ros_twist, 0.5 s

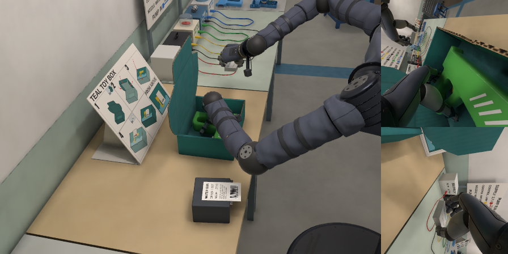R 655 -263 137, 20 -64 -74, 96 26 3, 44, tips 15 18 124, 21 78 125, 4 75 125, -12 70 122, -28 73 109. L 633 12 27, 43 0 -90, -12 99 -5, 96, tips 15 12 123, 21 -104 125, 4 -95 126, -13 -96 122, -28 -93 108. Base. Camera 0 1152 966, 43 -68 -59, -87 -49 -6

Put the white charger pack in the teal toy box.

right_twist: {linear: {x: 0.000, y: 0.000, z: 0.000}, angular: {x: 0.00, y: 0.00, z: 0.00}}
right_gripper: {position: 0.029}
right_thumb: {thumb_x: 0.000, thumb_y: 0.000, thumb_z: 0.000}
right_index: {index_x: 0.000, index_y: 0.000, index_z: 0.000}
right_middle: {middle_x: 0.000, middle_y: 0.000, middle_z: 0.000}
right_ring: {ring_x: 0.000, ring_y: 0.000, ring_z: 0.000}
right_little: {little_x: 0.000, little_y: 0.000, little_z: 0.000}
left_twist: {linear: {x: 0.000, y: 0.001, z: 0.100}, angular: {x: 0.00, y: 0.00, z: 0.00}}
left_gripper: {position: 0.096}
left_thumb: {thumb_x: 0.000, thumb_y: 0.006, thumb_z: -0.002}
left_index: {index_x: 0.002, index_y: -0.008, index_z: -0.004}
left_middle: {middle_x: 0.000, middle_y: -0.019, middle_z: 0.000}
left_ring: {ring_x: 0.000, ring_y: -0.020, ring_z: 0.000}
left_little: {little_x: -0.001, little_y: -0.016, little_z: -0.010}
cmd_vel: {linear: {x: 0.000, y: 0.000}, angular: {z: 0.000}}
